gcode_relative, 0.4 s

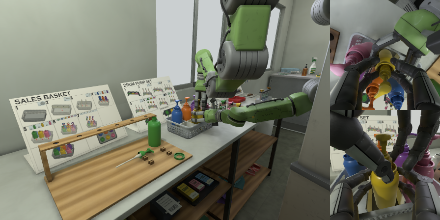R 501 27 937, 95 17 -25, 17 -99 0, 46, tips 19 -31 146, 18 31 146, -18 35 146, -18 -34 146. L 490 15 988, 0 0 -100, -70 72 0, 22, tips 18 19 146, 18 -19 146, -18 -20 147, -18 21 147. Base. Camera -284 589 1276, 86 -40 -31, -42 -91 0

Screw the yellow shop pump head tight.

T1 G91 G1 X0.0 Y0.0 Z0.0 A0.0 B0.0 C0.0 S31.5
T1 M100 (thumb) 0.4 -2.1 1.5
T1 M100 (index) 0.0 3.5 2.0
T1 M100 (middle) 0.0 2.1 2.0
T1 M100 (ring) 0.0 -3.6 2.0
T2 G91 G1 X-4.4 Y11.7 Z-0.2 A-0.2 B0.1 C-40.8 S21.9
T2 M100 (middle) 0.0 1.1 -0.4
T2 M100 (ring) 0.0 -1.1 -0.8
